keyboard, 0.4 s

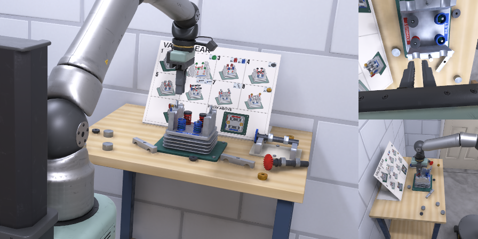R 32 377 1528, 0 100 0, -28 0 -96, 13. Camera 545, 2 29 96, 100 -8 0

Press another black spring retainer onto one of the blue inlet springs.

> a87 r1 w12 z27
